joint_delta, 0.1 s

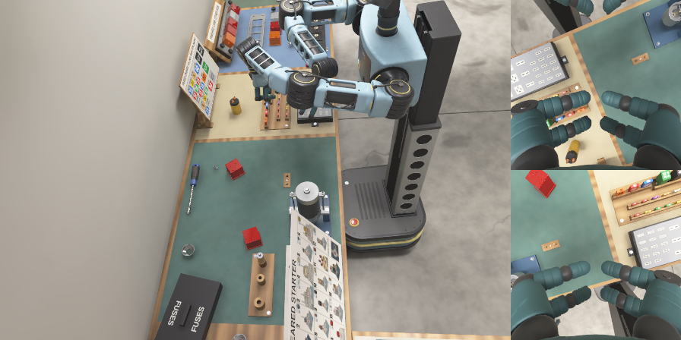R joints 98 3 -93 116 -98 97 44, 324 40 1009, 29 -11 -95, -37 -93 -1, 12, tips 19 -14 110, 19 14 109, -19 13 109, -19 -14 109. L joints 102 -2 -101 62 -64 100 124, 449 -27 1036, -28 15 -95, 47 88 0, 11, tips 19 14 109, 19 -14 109, -19 -13 109, -19 13 109. Torso joints 723. Base. Camera 370 1111 2124, 11 -59 -80, -99 2 -16

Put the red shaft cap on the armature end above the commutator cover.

R500492499490501501498501i500500500m500500500r500500500 L500509500508500498499501t500500500i500500500m500501499r500500500 B489466460
